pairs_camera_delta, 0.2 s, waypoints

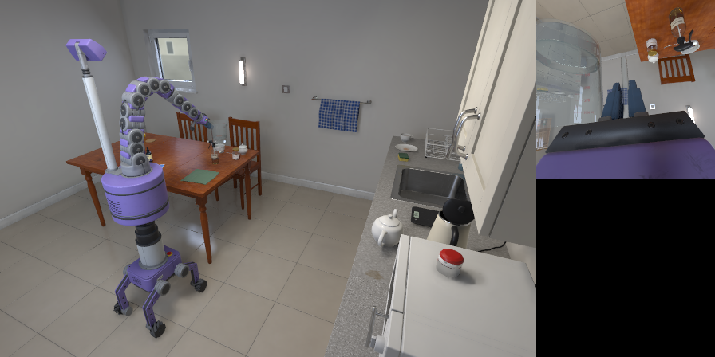R -412 -370 2161, 47 36 81, -82 -16 55, 14. Base. Camera 1078, -2 -89 -45

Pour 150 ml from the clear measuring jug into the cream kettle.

position x=+0 y=-1 z=-1 rotation rx=-0.3 ry=+0.2 rz=-0.4 grip=-14 | base forward=-2 left=-60 turn_left=-0.7
